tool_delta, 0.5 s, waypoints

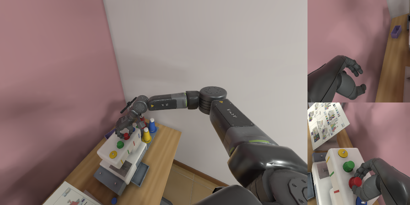R -155 511 327, 0 100 0, -97 0 -25, 20, tips 16 29 124, 24 63 125, 6 65 125, -10 43 56, -22 42 51. L -557 398 -5, 0 100 0, 34 0 -94, 28, tips 16 -25 124, 24 -68 125, 7 -68 125, -10 -40 66, -21 -39 59. Base. Camera 779, 0 64 77, 100 0 0

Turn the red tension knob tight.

R498500496501501425511t500493500i499508500m500507500r500499501l500500500 L500500500500500500501t500500500i500500500m500501499r500500499l500500500 B500500500
